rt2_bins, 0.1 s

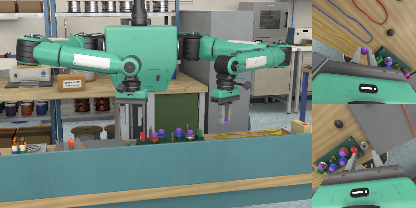R 522 -86 94, 0 0 -100, -32 -95 0, 48. L 530 265 89, 0 0 -100, 49 -87 0, 21. Base. Camera 1965 -222 500, -96 15 -23, 16 99 0

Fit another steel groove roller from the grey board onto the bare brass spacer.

0 128 128 126 128 128 121 144 128 128 128 128 128 128 255 128 128 128
